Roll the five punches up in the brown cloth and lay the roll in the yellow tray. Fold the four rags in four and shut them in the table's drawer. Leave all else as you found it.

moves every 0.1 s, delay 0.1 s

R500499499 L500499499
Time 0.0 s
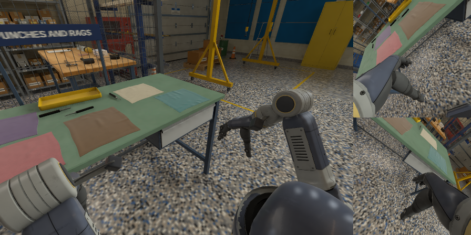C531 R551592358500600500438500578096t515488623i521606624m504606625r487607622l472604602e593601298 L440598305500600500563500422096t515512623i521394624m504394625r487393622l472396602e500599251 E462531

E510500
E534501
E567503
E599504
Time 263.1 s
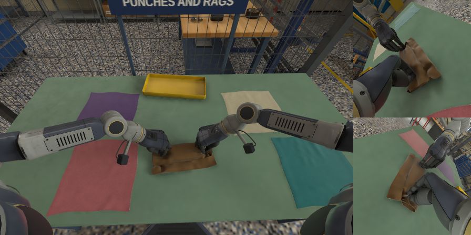C552 R529644322496600499401496490000t514541625i520551626m504551624r488545619l472549609e615570285 L484644317504600500400504491000t510449621i518448625m503443624r487449622l473447609e389577284 E500552

Li502516493
Lt508479489
hold
R501500500 L498503500
R501498500 L498501500
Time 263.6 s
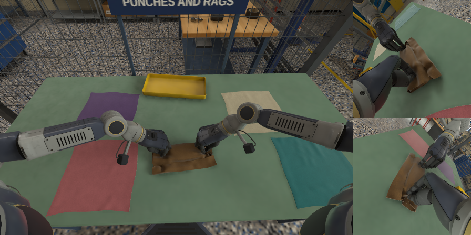C552 R529644322497600499401497490000t514541625i520551626m504551625r488545619l472549609e615569285 L484644317504600500400504491000t511449621i519447625m504443624r487449622l473447609e389577284 E500552

R501496500 L498499499
R501494500 L498496499
R501493499e501494500 L498494499
R500492498e501492501 L499493499
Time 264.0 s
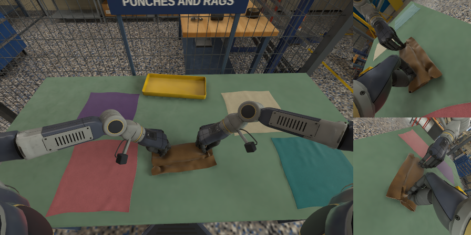C552 R530642322497600499400497491000t514541625i520551626m504551625r488545619l472549609e616568284 L483642317503600500400503491000t511449621i519447625m503443624r487449622l473447609e388576283 E500552

R500493499 L499492499
R500493499 L499493499
R501493499 L499493499e500493502
R501493499 L500493499
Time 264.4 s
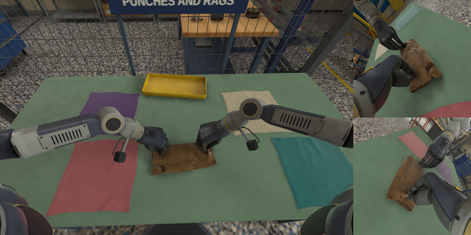C552 R530639322497600499400497491000t514541625i520551626m504551625r488545619l472549609e616565284 L483639317503600500400503491000t511449621i519447625m503443624r487449622l473447609e387574283 E500552

R501493499 L500493498
R501494499 L499494499t506486494i501513495m501504499
R501494499 L499495499t505495498i502507498m500501500
R500495499 L500496499t503504501i502502500m500499501
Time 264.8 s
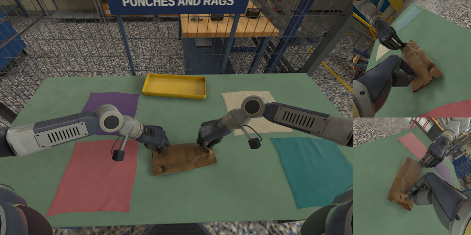C552 R530636322497600499400497491000t514541625i520551626m504551625r488545619l472549609e617564283 L483637317503600500400503491000t512450621i522448625m504442625r487449622l473447609e387572283 E500552

L500497499t502506501i500501500m500498500
Lm500499500
hold
hold
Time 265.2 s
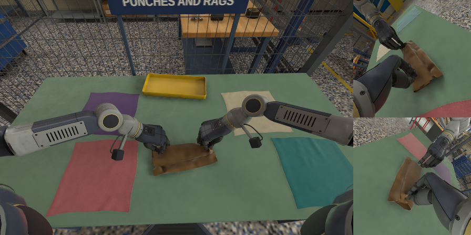C552 R530636322497600499400497491000t514541625i520551626m504551625r488545619l472549609e617564283 L483636317503600500400503491000t512454622i522448626m504441625r487449622l473447609e387572283 E500552

Lt502500500
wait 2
R501500499
Lt502505502i500500501m500503501
Lt502504502m500504501
Lm500505500
Lm500506500
